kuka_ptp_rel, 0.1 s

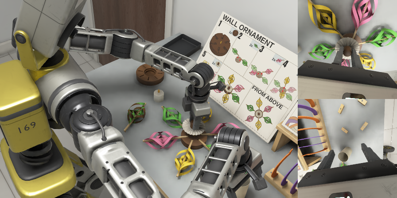R joints 90 93 -96 122 -111 77 -65, 373 -437 133, 28 -18 -94, -96 -14 -25, 84. L joints 72 -14 -80 59 -112 93 51, 435 -135 74, 0 0 -100, -33 -94 0, 25. Torso joints 385. Base. Camera -127 -742 974, 38 61 -70, 85 -53 0

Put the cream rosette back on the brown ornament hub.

L: PTP_REL {A1 -0.30, A2 -0.63, A3 -0.29, A4 -1.00, A5 -0.21, A6 -0.53, A7 -0.24}
L: GRIP(0.3)
